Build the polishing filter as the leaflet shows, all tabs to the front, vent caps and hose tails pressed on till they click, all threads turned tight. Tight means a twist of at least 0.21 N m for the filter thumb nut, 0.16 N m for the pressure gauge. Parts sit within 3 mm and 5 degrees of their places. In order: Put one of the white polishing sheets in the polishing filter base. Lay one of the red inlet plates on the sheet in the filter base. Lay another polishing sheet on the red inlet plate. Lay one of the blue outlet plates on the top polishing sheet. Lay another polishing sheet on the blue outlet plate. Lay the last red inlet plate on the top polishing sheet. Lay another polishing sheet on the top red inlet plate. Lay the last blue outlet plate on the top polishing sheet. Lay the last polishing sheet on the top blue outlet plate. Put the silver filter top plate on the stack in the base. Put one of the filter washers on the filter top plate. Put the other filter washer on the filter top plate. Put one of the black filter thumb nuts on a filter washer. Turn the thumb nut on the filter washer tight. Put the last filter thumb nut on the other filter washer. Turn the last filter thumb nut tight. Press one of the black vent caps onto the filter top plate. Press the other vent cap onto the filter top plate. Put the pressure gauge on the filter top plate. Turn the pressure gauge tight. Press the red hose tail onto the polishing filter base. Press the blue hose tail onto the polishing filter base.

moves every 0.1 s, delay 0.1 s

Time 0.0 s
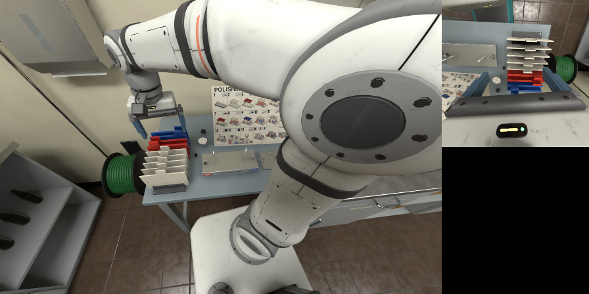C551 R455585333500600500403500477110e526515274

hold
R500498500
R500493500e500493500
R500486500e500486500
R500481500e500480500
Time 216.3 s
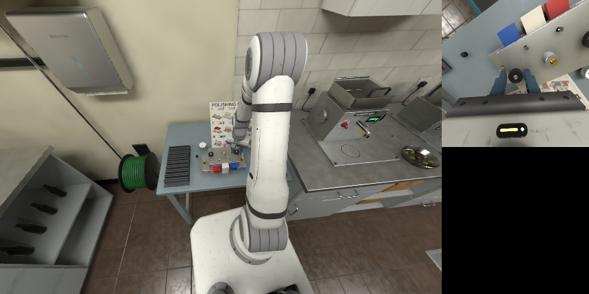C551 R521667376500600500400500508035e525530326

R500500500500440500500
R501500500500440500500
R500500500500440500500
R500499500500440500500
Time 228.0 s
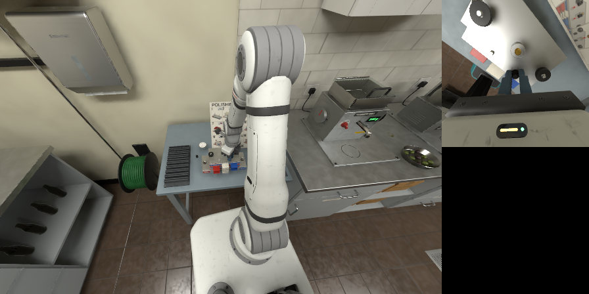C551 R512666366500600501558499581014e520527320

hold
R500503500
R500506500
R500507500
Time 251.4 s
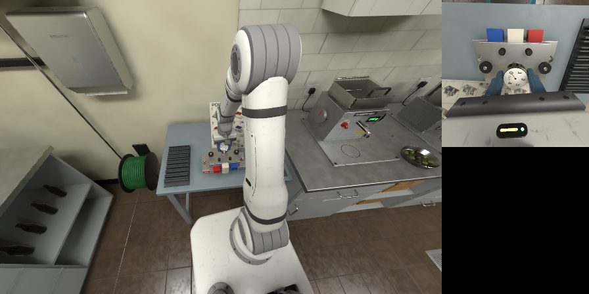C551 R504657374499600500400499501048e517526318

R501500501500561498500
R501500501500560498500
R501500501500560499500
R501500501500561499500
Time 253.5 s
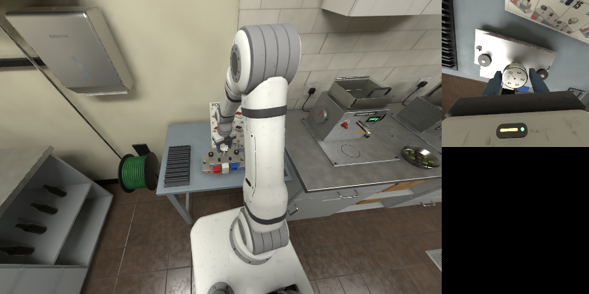C551 R504657375500600501587499549056e517526318

R500499500499441500500
R500500500500440500500
R500500500500440500500
R500500500500439500500
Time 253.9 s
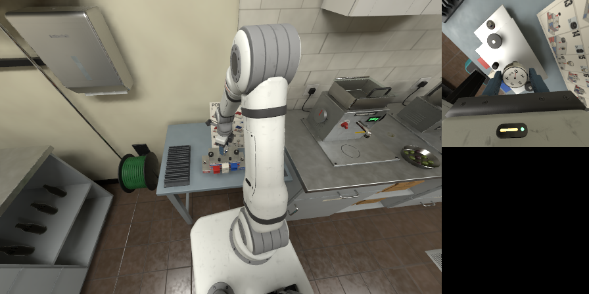C551 R504657375500600500520499598056e517526318

R500500500500439500500
R500500500499439500500
R500499500499439500500
R500500500499439501500
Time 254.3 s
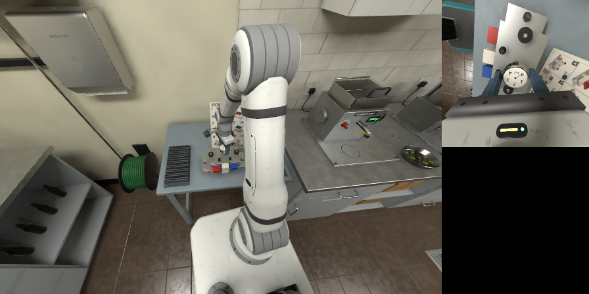C551 R504657375501600500436500577056e517526318

R500500499500440501500
R500500500500440500500
R500500500500439500500
R500500500499439500500
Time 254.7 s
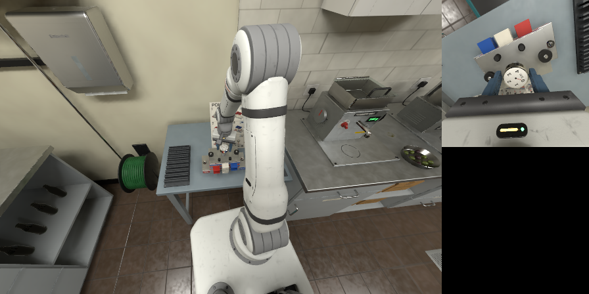C551 R504657375500600500400500509056e517526318

R500500500499439500500
R500499500500439500500
R500499500500440500500
R500500499500440500500
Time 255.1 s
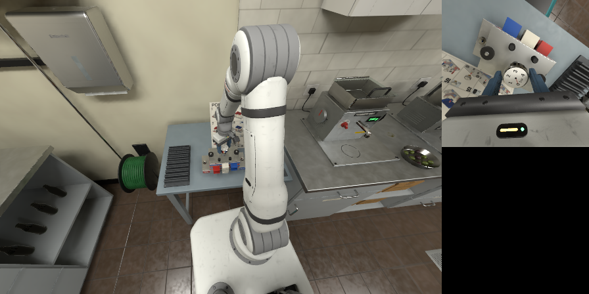C551 R504657375500600500439500421056e517526318

R500500500500439500500
R500500500500439500500
R500500500500439500500
R500500500499439500500
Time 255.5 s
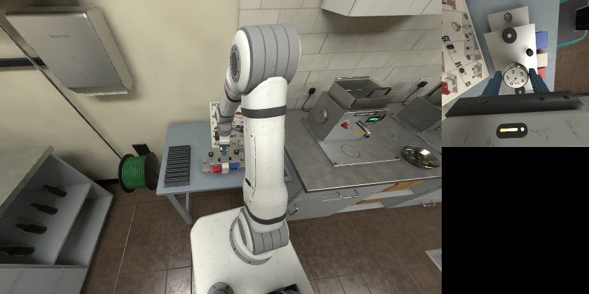C551 R504657375501600500513500401056e517526318

R500500500499439500500
R500500500500440500500
R501500500500440501500
R501499500500443501460
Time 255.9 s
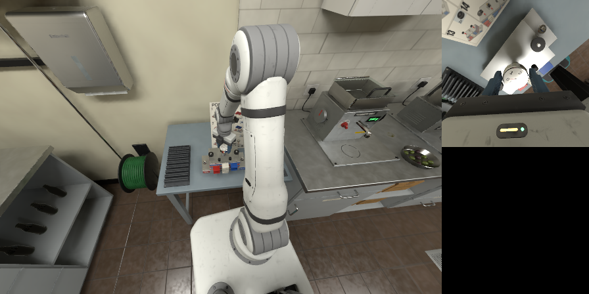C551 R504657375501600500591499458056e517526318

R500499500500464500460
R499500500500487500460
R500500500500498500460
R501500500500500500490
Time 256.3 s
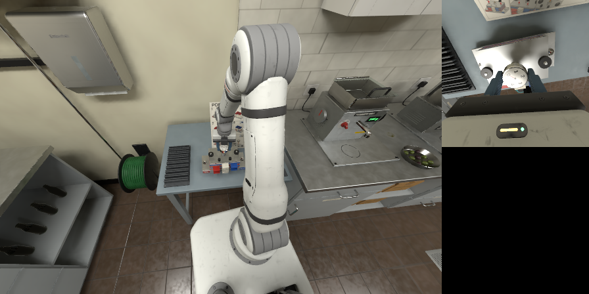C551 R504657375501600501600499500048e517526318

R501500500500500500490
R501500500500505500490
R501500500500525500500
R501500500500548500500
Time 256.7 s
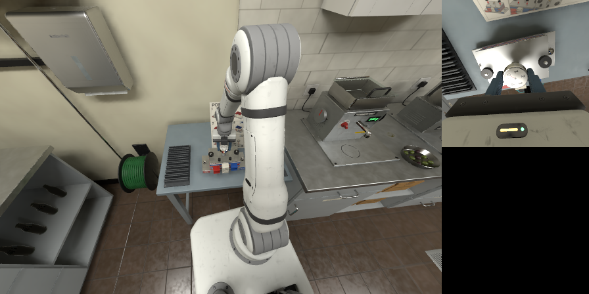C551 R504657375501600501600499494048e517526318

R501500500500559500500
R500500500500561500500
R500500500500561500500
R500500500500561499500
